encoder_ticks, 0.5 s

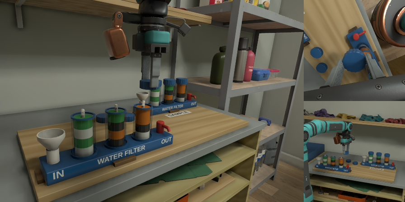R joints 20 -10 107 0 83 -90, 523 -168 188, 0 -1 -100, -94 35 -1, 48. Camera 144 185 267, 70 -67 -25, -68 -73 5
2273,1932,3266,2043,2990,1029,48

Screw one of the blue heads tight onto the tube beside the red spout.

2239,1901,3285,2049,3002,976,40
